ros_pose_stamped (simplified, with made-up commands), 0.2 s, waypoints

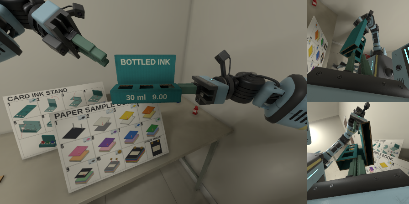R 479 -72 376, -1 100 1, 100 2 -9, 2. L 494 107 454, -24 -82 -52, -77 -16 61, 18. Base. Head -3 30. Camera 192 -5 503, 86 -4 -51, -5 -100 0
right_pose: {position: {x: 0.4789, y: -0.0720, z: 0.3755}, orientation: {x: -0.514, y: -0.479, z: -0.477, w: 0.528}}
right_gripper: {position: 0.0017}
left_pose: {position: {x: 0.4944, y: 0.1067, z: 0.4541}, orientation: {x: 0.752, y: -0.439, z: 0.119, w: 0.477}}
left_gripper: {position: 0.0181}
base: {forward: 0.0000, left: 0.0000, turn_left: 0.000}
head: {pan: -0.052, tilt: 0.530}

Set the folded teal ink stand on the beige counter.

right_pose: {position: {x: 0.4788, y: -0.0721, z: 0.3753}, orientation: {x: -0.514, y: -0.478, z: -0.477, w: 0.528}}
right_gripper: {position: 0.0005}
left_pose: {position: {x: 0.5028, y: 0.0954, z: 0.4688}, orientation: {x: 0.730, y: -0.530, z: 0.154, w: 0.402}}
